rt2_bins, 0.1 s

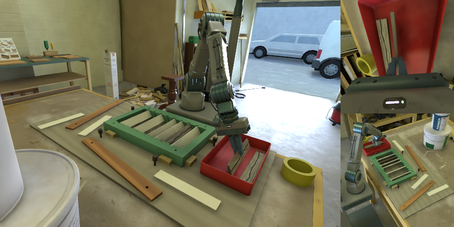R 447 413 62, 0 42 -91, 0 -91 -42, 7. Base. Camera 1096 546 463, -76 -52 -40, -58 81 4

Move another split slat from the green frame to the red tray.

0 128 128 126 128 128 128 204 128 128 128
